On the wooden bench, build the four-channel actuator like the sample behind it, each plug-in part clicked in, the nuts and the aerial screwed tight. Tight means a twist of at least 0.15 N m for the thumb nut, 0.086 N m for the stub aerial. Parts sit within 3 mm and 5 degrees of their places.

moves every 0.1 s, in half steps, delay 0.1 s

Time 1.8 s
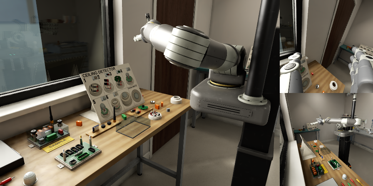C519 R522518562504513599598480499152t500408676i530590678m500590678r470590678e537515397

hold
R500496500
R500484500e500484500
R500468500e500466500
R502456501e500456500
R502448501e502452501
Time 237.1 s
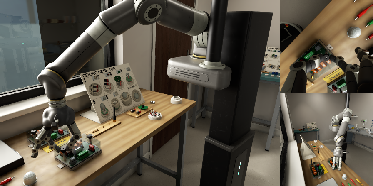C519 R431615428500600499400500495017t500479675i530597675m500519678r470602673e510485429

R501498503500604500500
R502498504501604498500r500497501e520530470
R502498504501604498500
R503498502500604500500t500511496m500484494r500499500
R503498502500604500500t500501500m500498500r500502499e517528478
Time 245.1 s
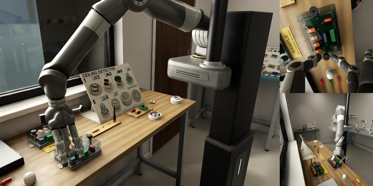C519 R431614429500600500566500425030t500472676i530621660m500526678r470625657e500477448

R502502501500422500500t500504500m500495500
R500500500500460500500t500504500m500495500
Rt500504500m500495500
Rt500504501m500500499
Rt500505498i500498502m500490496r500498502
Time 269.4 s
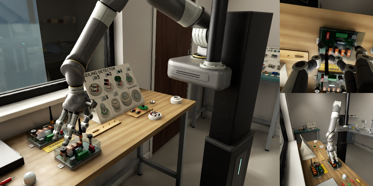C519 R441611456500600499436500423007t500484675i530603673m500515677r470604672e502464458

R499498502503608499500
R499498502502606501500
R499498504500608500500e516518451
R499498504500608500500
R501498503503608499500
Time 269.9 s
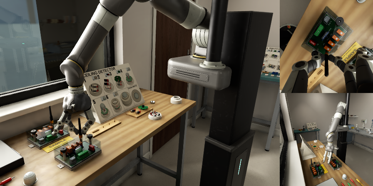C519 R441611456500600499401500516007t500484675i530603673m500515677r470598675e506469445

R501498503503608499500
R501498503500608500500
R502498504500608500500e518530459
R502498504500608500500
R502496504500608500500t500509496i500503499m500486494
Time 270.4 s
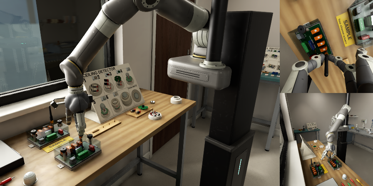C519 R440611456500600500464500593007t500484675i530603673m500515677r470598675e510476433

R502498504500608500500t500501500i500501500m500499500e518536462
R503498502500584500500t500499500m500501500
R502498501501538498500t500498500m500503500
R502500501501484498500t500497499m500504499
R501500503500430500500t500496499i500502499r500502499
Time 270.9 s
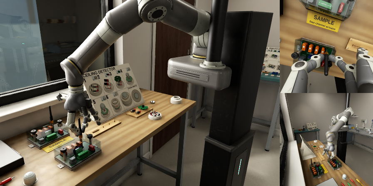C519 R441611456500600500541500591012t500481676i530603673m500517678r470598675e514484425

R502498501499400502500i500504498r500503498
R502498501500392500500e485468533
R501500498500390500500t500499500i500507495r500509495
R501500498500390500500i500508495m500501501r500516490
R500500500500392500500i500514490r500516489
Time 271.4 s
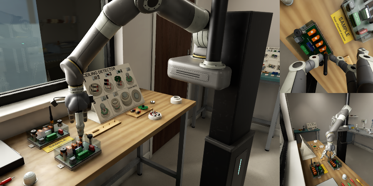C519 R441611456500600500467500594019t500478675i530605673m500520677r470601674e510475433

R501500503500392500500t500499501i500511492r500513490e484476542
R502498501500392500500r500510492
R503498499500394500500i500506495r500508494
R500498500498394499500i500506495
R499500502499392497500i500506494r500502498e484486542
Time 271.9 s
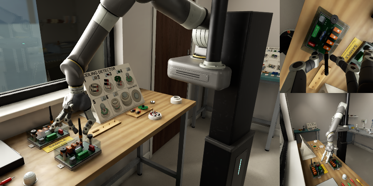C519 R441611456500600500402500519021t500477676i530617663m500521678r470621660e506468446

R499500502500392500500i500504496
R501500498500392500500i500503497
R502498501500392500500
R501500503500394500500
R500500500500394500500i500505496e489494541
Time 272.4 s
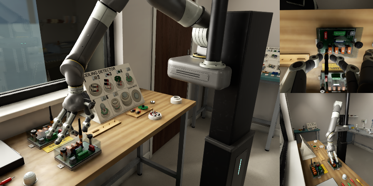C519 R441611456500600500443500418021t500477676i530621660m500521678r470624657e502464458

R500500500498392499500
R500498500498392499500i500503497
R499498502500394500500e492498538
R500500500500394500500t500506500m500495500
R501502498500392500500
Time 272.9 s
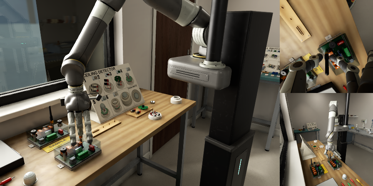C519 R440611456500600500541500409021t500477676i530625657m500521678r470624657e499463470

R502500501500418500500t500506500m500495500
R501500503500462500500t500506500m500495500
Rt500506500m500499500
Rt500504499i500499501m500494498
Rt500510495i500494505m500484493r500495504
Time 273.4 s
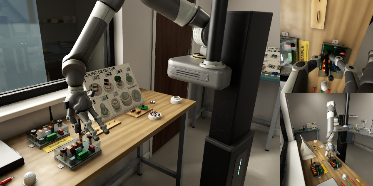C519 R441611456500600500585500447010t500483677i530625656m500517679r470624657e497463477

R501500498498526499500t500516492i500493506m500473487r500493506e504498486
R501500498500568500500t500518491i500493506m500470485r500492506
R501498498500598500500t500519491i500492506r500492506
R501498498500608500500i500492506r500492506
R500498500500610500500i500492506r500492505
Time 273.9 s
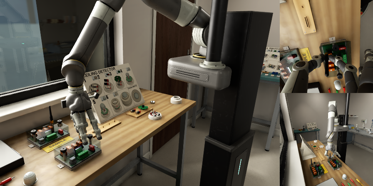C519 R441611456501600500554500416007t500485676i530617663m500515678r470616663e498463472

R500498500502608501500i500492505r500492505e513500451
R498498499502608501500i500492505r500492505
R497498501500608500500i500492505r500492505
R497498501500608500500i500492505r500492504e513508451
R497498501502606501500i500493504r500491504
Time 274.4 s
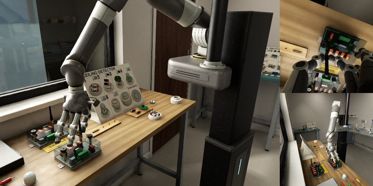C519 R441611456500600500463500407007t500485676i530606671m500515678r470606670e501464460

R499498502502606501500i500496502r500493504
R498498503500608500500
R498498503500608500500
R498496503501608498500i500498500e517520449
R499498504501608498500
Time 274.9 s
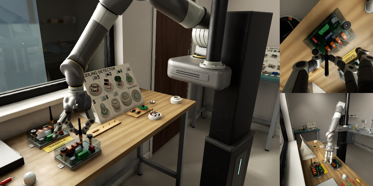C519 R441611455500600499400500495007t500485676i530599675m500515678r470596676e505467448

R499498504502608501500i500497501r500499500
R499496504502608501500
R501496506500608500500e520530453
R501498506500608500500
R501496506501608498500
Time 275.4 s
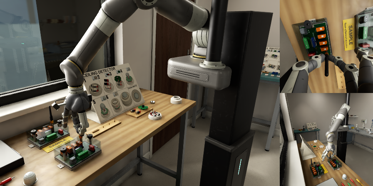C519 R440611455500600499437500577007t500484676i530596676m500515678r470594677e510474435

R502496504501608498500t500510496m500485494
R502498504501608498500t500501500m500499500
R502496504502584501500t500498500m500501500e516530470
R503498502502540501500t500498500m500503500
R503500502500486500500t500497499m500503499
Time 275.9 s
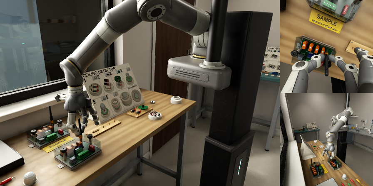C519 R440611456500600500532500595010t500483676i530595676m500516678r470594676e514483425

R502500504498434499500t500495499i500509496m500505499r500509496
R501500503500404500500t500494499i500517491m500503500r500517491
R502500501500398500500i500520488r500520488e486470532
R501498498500398500500t500498500i500519487r500516489
R501498498500396500500i500513490r500515489
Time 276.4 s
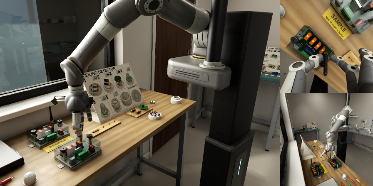C519 R441611456500600500481500598021t500476676i530610669m500521678r470608669e511478431

R502500501500396500500t500501500i500509493
R502500501500398500500r500507494e484476538
R500498500500398500500i500503497
R500500500500398500500
R499500502500398500500
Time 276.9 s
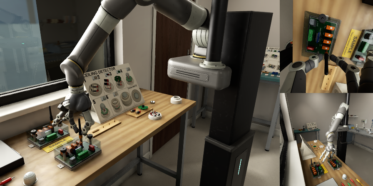C519 R441611456500600500407500537021t500476676i530623658m500521678r470623658e507470441

R501500503500398500500
R500498500500398500500r500501500e488486540
R503498499499400497500
R500500500501400498500
R499500502500398500500
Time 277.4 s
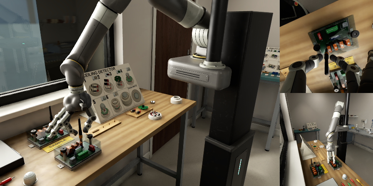C519 R441611456500600500418500443021t500477676i530624657m500521678r470625656e503465454

R502500501498398499500e489492541
R500498500500398500500
R500500500500398500500
R500500500500400500500
R501500503498400499500t500504500m500495500
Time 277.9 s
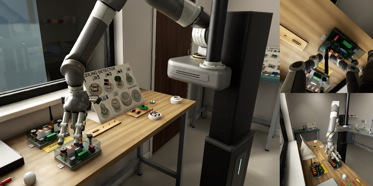C519 R441611456500600500502500400021t500477676i530624657m500521678r470625657e500463465

R502500501498398499500e490500539
R500500500500422500500t500504500m500495500
R501500498500464500500t500504500m500499500
R500500500500492500500t500504501m500501500
Rt500504501
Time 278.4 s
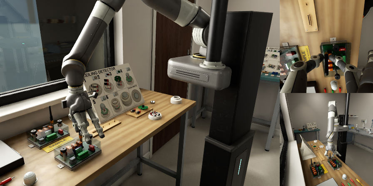C519 R441611456500600500570500428013t500481675i530624657m500517678r470625657e498463474

Rt500505500
R500500500500522500500t500507497i500498502m500486495r500498501
R503500499500558500500t500516492i500493506m500471487r500495504
R503500499500582500500t500525486m500459477r500493506
R500498500500590500500t500525486i500492506r500492506
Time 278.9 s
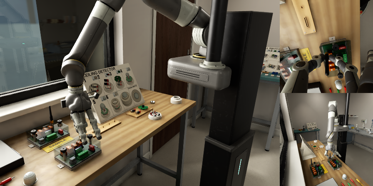C519 R441611456500600500554500416008t500484676i530623659m500516678r470622659e498463472

R500498500500590500500t500527486i500492506m500460477r500492506
R500498500500588500500t500526486i500492506r500492506e512500457
R500496500502588501500i500492505r500492505
R500496500502588501500i500492505r500492505
R500498500500590500500i500492505r500492505
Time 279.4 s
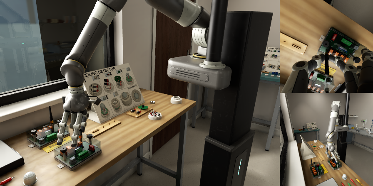C519 R441611456500600500471500404007t500485675i530611668m500515677r470611667e501464461

R499498502500588500500i500492505r500492505
R499496502502588501500i500492504r500492505
R499496502502588501500r500493504e513512456
R499498502500588500500
R499496502500590500500i500496502
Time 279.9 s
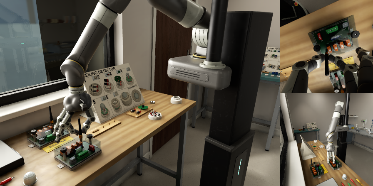C519 R441611456500600500413500452007t500485675i530599674m500515677r470600674e504466451

R499496502501590498500
R499498502501588498500
R499496502500588500500e516520458
R499496504500590500500
R499496504502590501500
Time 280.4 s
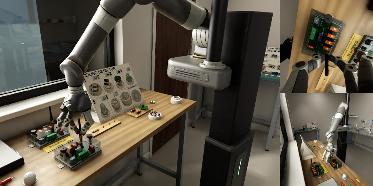C519 R441611456500600500406501534007t500485675i530595676m500515677r470597676e507470441

R501498503502590501500
R501496503501570498500
R501496503501532498500
R501498503500508500500
hold
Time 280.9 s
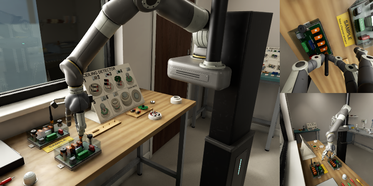C519 R441611456500600500454500589006t500485675i530595677m500514677r470597676e510475433

hold
R501496503500534500500
R501496503500562500500e511522473
R501498503500546500500
hold
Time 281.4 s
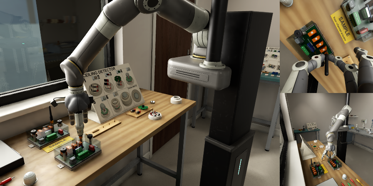C519 R441611456500600500475500597007t500484675i530595677m500514677r470597676e511477431

hold
Rt500520490m500469484r500499500
R501498503500498500500t500507497m500489496
Rt500499500m500501500r500501500
R502494504t500498500m500502500r500501500
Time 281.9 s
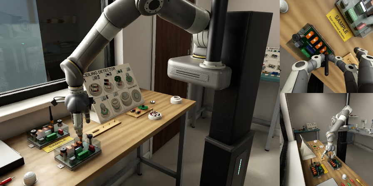C519 R440611456500600500481500598007t500484675i530595677m500514677r470597676e512478430

R503482502501504498500t500498500m500503500
R502468501t500497499m500504499
R500452500500502500500t500495499i500515492m500505500r500513492
R502440501t500496500i500517491r500519488
R504430501499502502500t500489501i500517490m500511501r500520487
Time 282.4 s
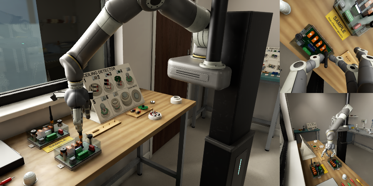C519 R441604456500600500482500598017t500479675i530597676m500519677r470599675e514474430

R510426499497500505500t500482501i500515489m500518501r500515489
R524432504494500520500t500482500i500512490m500518500r500509492e554422505
R539444510491500535500i500511491r500506495
R545456511492500538500
R537468510494500530500r500502498
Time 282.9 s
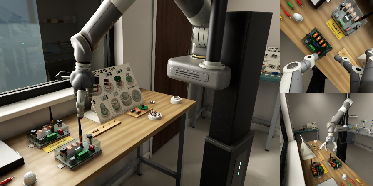C519 R445586457484599495482502598054t500461676i530621660m500538678r470622659e526454433

R524480507494500523500t500498500m500501500e528436555
R519484503494500520500r500500499e515440570
R524480507495500518500r500505496e515446570
R528476509498502513500r500505496e522460546
R523480506499502509500e524474521
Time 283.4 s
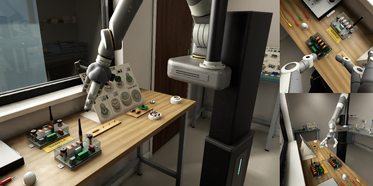C519 R452579459462592490481503598059t500458676i530624657m500540678r470620661e534435449

R512490501
R504496501
hold
hold
hold
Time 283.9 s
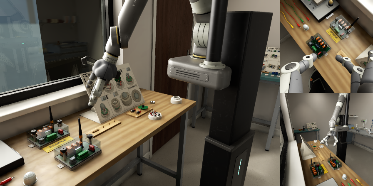C519 R456576460458590490482503598059t500457676i530624657m500540678r470625657e538432452

hold
hold
hold
R500500500
hold
